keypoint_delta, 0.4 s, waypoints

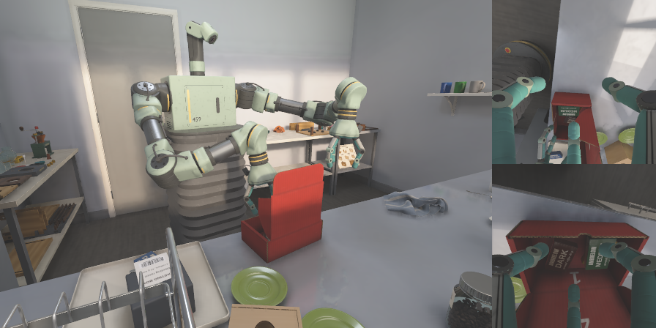R 67 354 723, 20 98 -7, 98 -19 9, 76, tips 0 -46 147, 40 23 147, -40 23 146. L 323 236 824, -8 100 -3, 90 6 -43, 85, tips 0 50 147, 44 -25 146, -43 -25 147. Base. Camera 1238, -1 27 96, 100 2 0

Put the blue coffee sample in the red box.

R357488430498499482484505561t500498500i502501500m498501500 L500500500500500500500500500t500500500i501500500m500500500 B500500500
